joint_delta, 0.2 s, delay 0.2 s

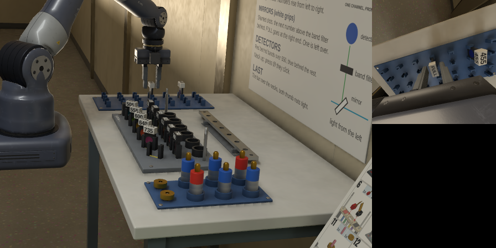R joints -39 45 73 0 62 129, 468 323 57, 0 -1 -100, 100 0 0, 31. Torso joints 484. Base. Camera 37 -1519 505, 28 91 -29, 96 -27 6

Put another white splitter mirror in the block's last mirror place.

R502498503503495497469 B500500500
